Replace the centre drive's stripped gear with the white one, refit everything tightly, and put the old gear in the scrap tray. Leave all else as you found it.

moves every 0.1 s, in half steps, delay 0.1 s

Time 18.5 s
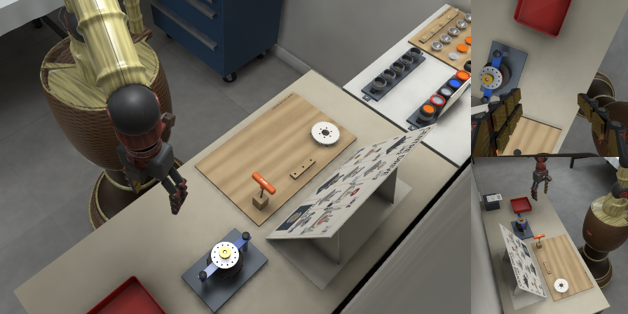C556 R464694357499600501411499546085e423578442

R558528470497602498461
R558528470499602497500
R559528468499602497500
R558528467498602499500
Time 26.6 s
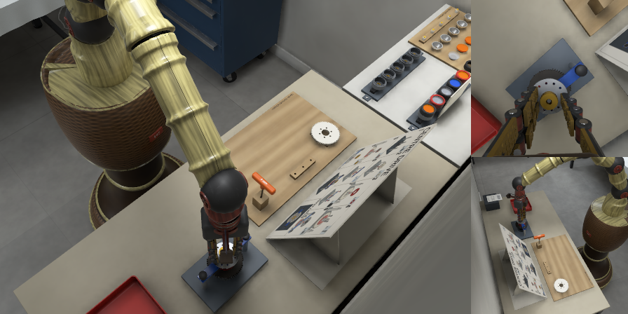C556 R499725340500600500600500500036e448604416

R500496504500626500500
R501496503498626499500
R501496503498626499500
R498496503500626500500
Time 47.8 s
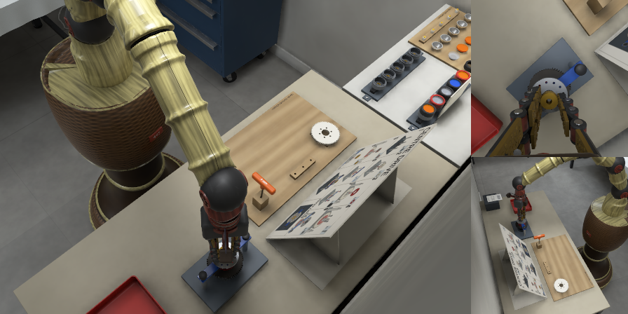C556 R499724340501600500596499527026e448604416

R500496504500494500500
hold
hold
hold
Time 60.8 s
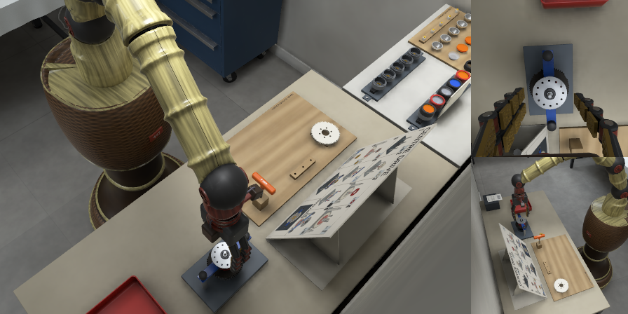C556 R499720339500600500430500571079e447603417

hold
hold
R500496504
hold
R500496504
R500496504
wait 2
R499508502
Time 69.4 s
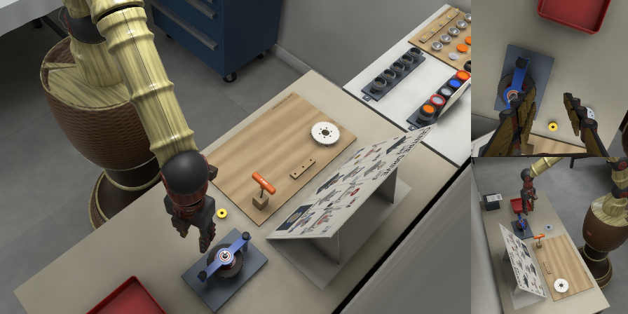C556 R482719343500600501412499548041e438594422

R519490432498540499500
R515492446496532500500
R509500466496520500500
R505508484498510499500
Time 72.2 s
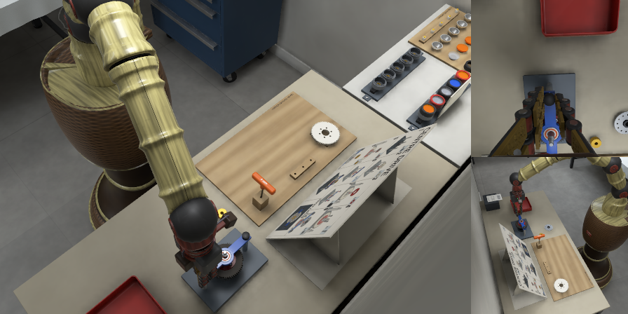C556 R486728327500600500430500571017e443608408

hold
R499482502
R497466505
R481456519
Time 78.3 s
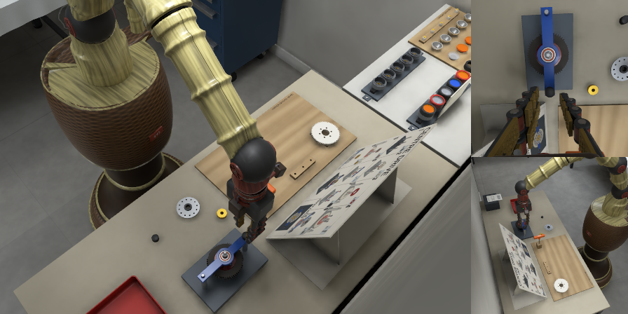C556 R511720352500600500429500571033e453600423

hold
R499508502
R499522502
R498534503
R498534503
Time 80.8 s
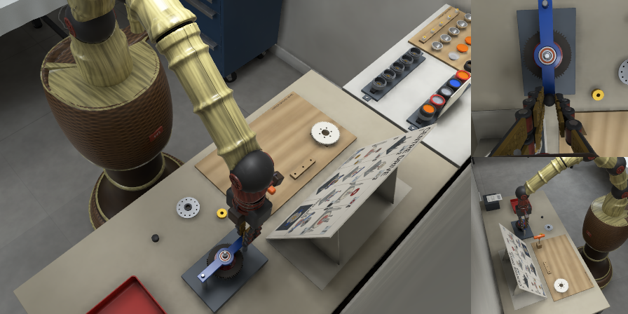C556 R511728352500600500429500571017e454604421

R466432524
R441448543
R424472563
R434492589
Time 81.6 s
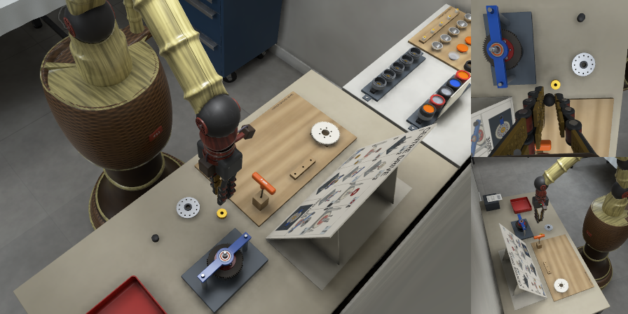C556 R496716376500600499429501571017e440586441

R517514602
R511526582
R507534561
R504540543
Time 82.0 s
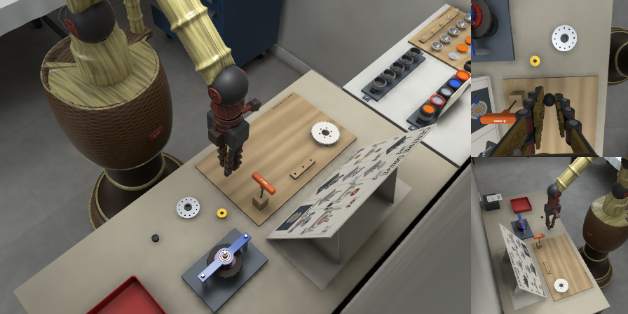C556 R499720398500600499430500571017e441583451

R503542530
R502544520
R499546513
R498548508
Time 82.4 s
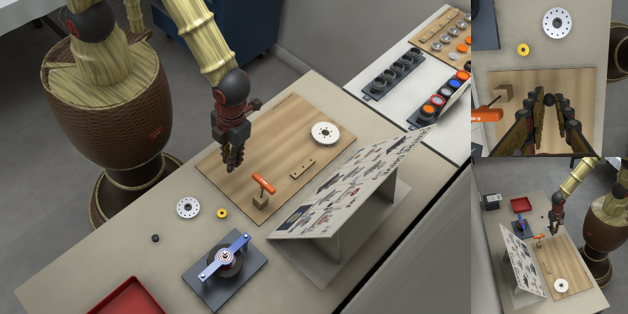C556 R500728403500600500430500571017e444585450

R497550505
R496550502
R497548501
R497548501
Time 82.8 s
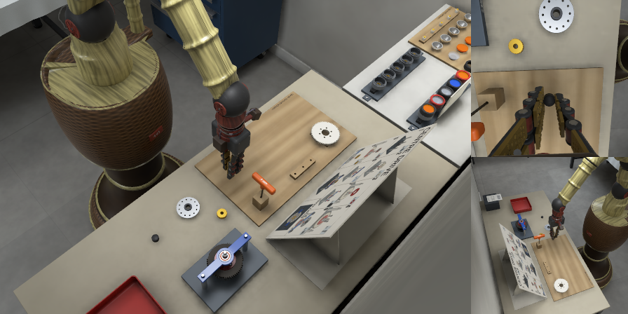C556 R500740404500600500430500571017e450591446

R497546501
R497538501
R498524499
R497512501
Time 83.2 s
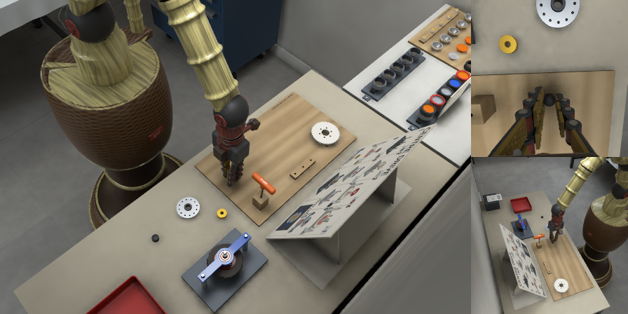C556 R501749404500600500430500571017e454596442

hold
hold
R498498499
hold
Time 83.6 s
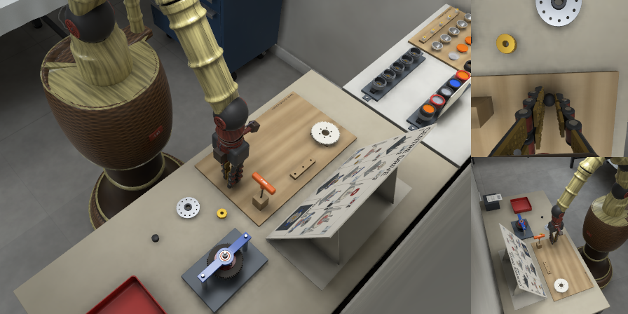C556 R501750404500600500430500571017e454596442

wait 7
R497496501500500500513
hold
hold
hold
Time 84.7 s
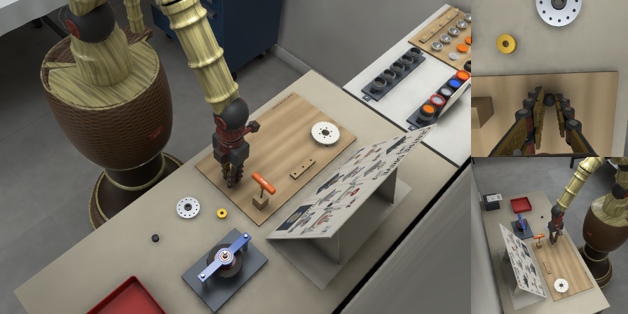C556 R501750404500600500430500571017e454596442

hold
hold
hold
hold
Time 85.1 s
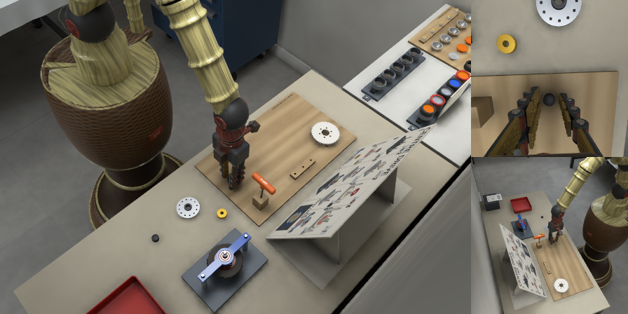C556 R501750404500600500430500571030e454596442

R498490499
R497476501
R497452501
R497428501
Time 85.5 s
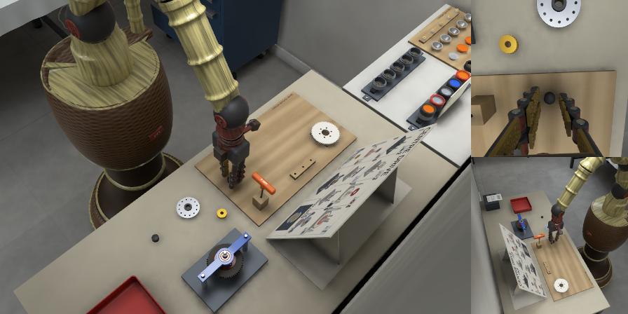C556 R501747404500600500430500571030e453595443

R498410499
R498404496
R497406489
R500406477
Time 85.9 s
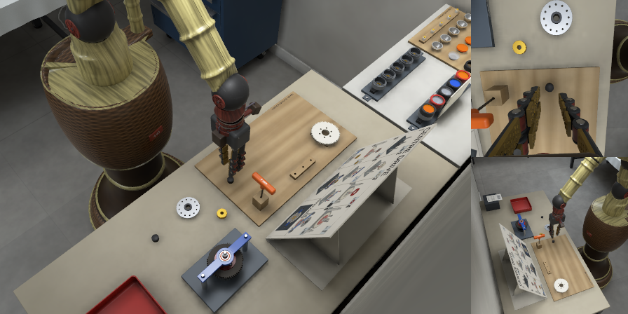C556 R500730404500600499430501571030e445587449

R499408464502500501525
R496410449
R496414434
R495420420
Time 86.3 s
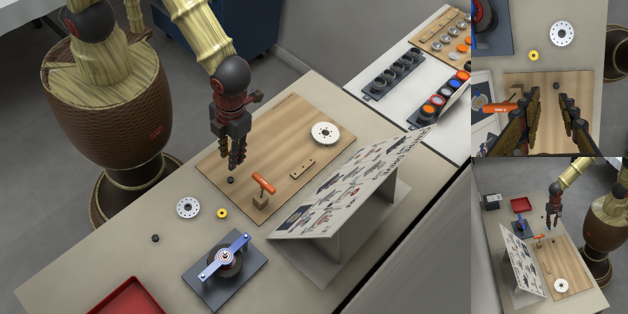C556 R500710394500600500430500571030e437581452

R495432408
R497448397
R496470392
R495496389
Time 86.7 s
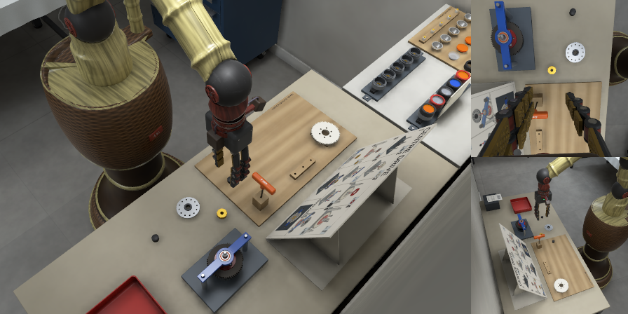C556 R500699374500600501430500571055e438583443

R493522393
R495544398497498501500
R497556406
R496560415
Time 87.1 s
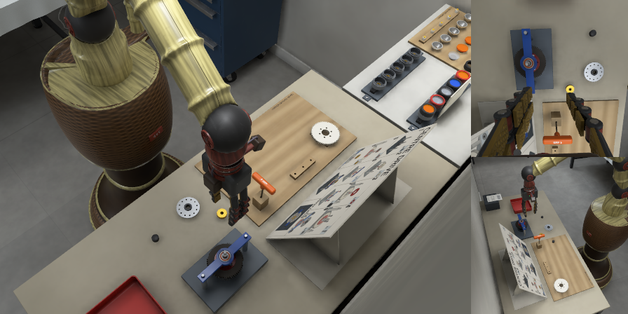C556 R499705355499600501429499571055e442589432

R496556430
R497550447
R499540467
R499530486
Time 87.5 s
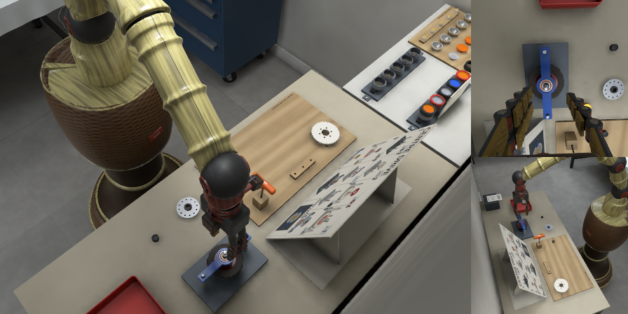C556 R499717340499600501429499571055e447601418

R498518499
R500506504
hold
hold
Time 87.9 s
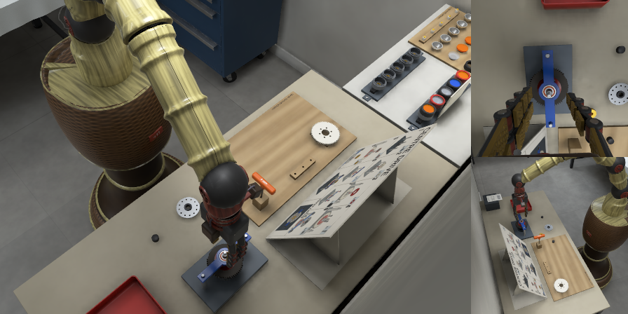C556 R499720339500600500429500571055e447602417

hold
hold
hold
R500496504
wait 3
R499510502
R501526503
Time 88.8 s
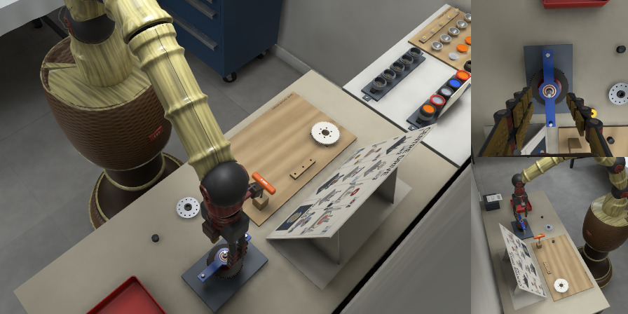C556 R499720340500600500429500571055e448602417

R500540504
R500542504
R498534503
R498522503
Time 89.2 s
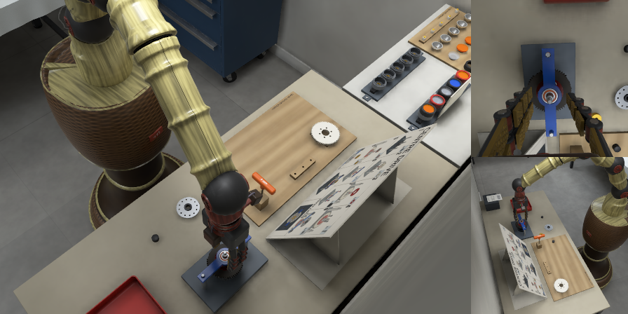C556 R499728340499600500429500571055e449605415

R499508502
hold
hold
R500496504500500500460
R500496504500500500460
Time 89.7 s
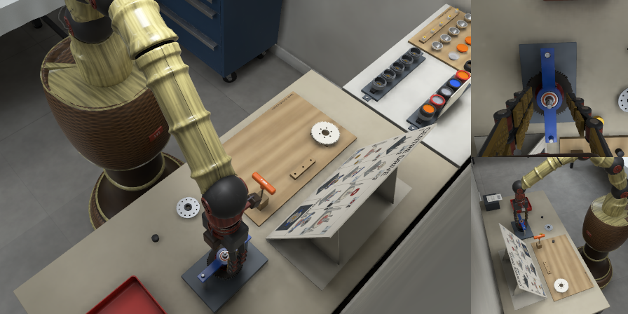C556 R499731340500600500429500571055e449607414

R499496502500500500460
R499496502
hold
R500496504498500499460
R501496503498500499460
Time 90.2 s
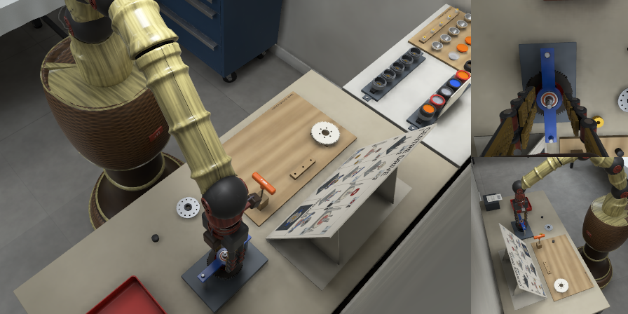C556 R499731340500600500429500571041e449607414

R498496503500500500490
R499496502500500500490
R499496502500500500490
hold
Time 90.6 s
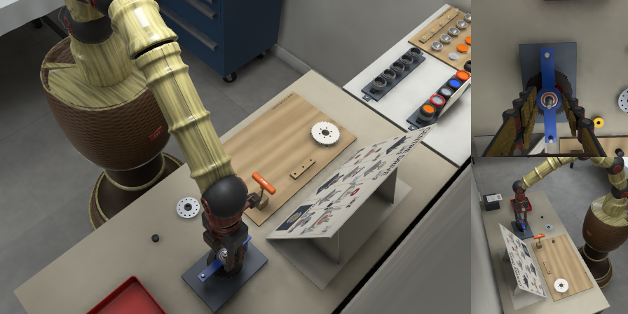C556 R499731340500600500429500571040e449607414

hold
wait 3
R501480503
R500462504
R497436505
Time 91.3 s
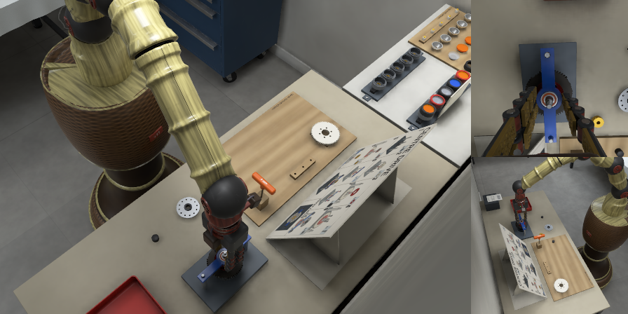C556 R499730340500600500429500571040e449606415

R488428512
R462446531
R435480552
R418508565
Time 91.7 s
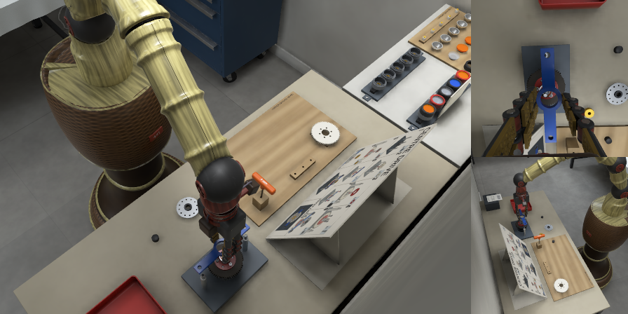C556 R496718342500600499429501571040e445599420

R418520565502502501500
R429530555502502501500
R445538544
R460542531
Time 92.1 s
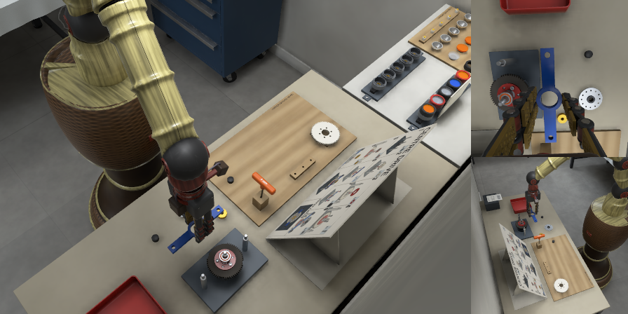C556 R479723355501600499430501571040e436592428

R471542524
R481540516
R484542514
R490544508
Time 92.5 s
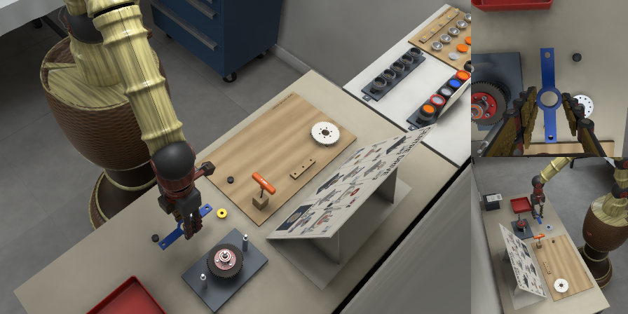C556 R473733360500600500430500571040e436594426

R496546507
R497546505
R498544503
R499544502
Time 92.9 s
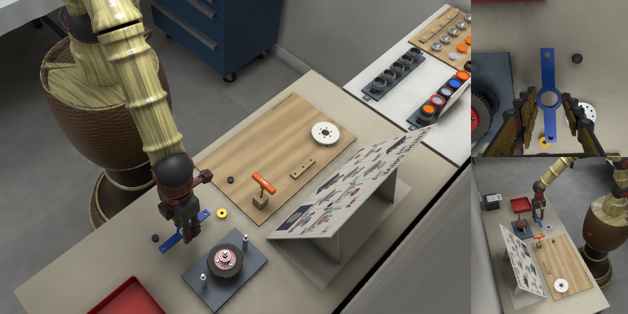C556 R472742360500600500430500571040e437597423

R500544504
R500534504
R500522504
R499508502
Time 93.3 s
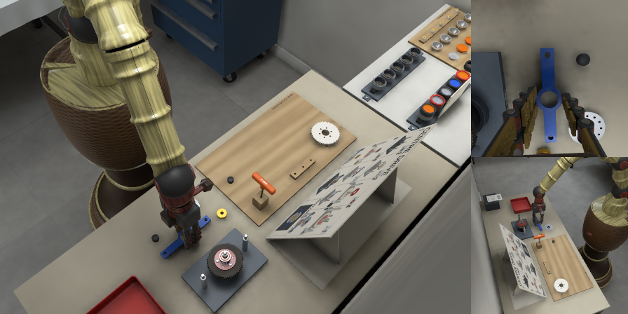C556 R472751360500600500430500571040e439602419

hold
hold
R499500502500500500513
hold
hold
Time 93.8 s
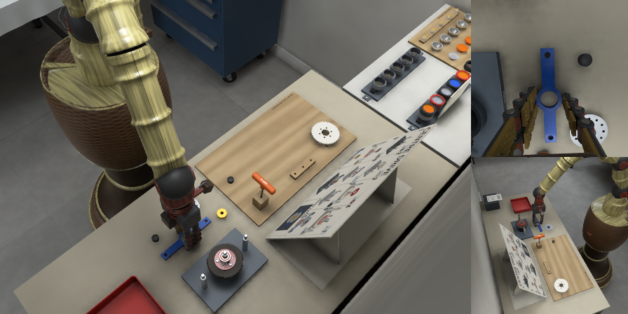C556 R472752360500600500430500571040e440603418

hold
hold
hold
hold
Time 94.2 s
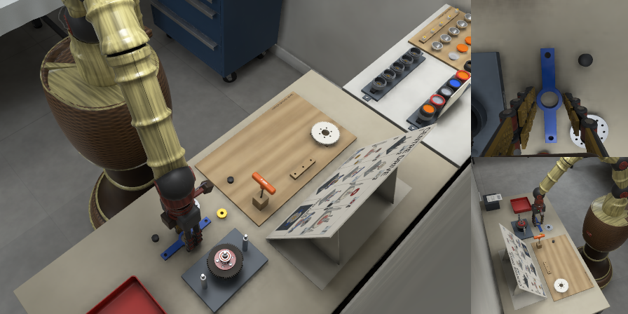C556 R472753360500600500430500571049e440603418

hold
R500490504
R501476503
R499452502
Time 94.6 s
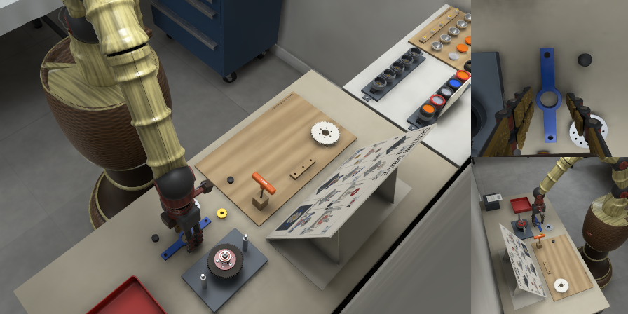C556 R472752360500600500430500571053e440603419

R499428502
R502414501
R507410497
R519414488
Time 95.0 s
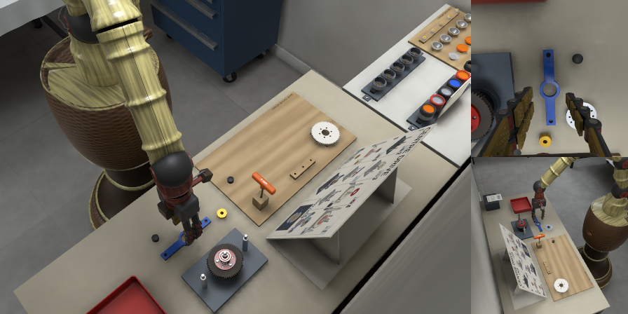C556 R472738360500600500430500571053e437596424

R534418476
R551432463500500500488
R565448451
R574462445
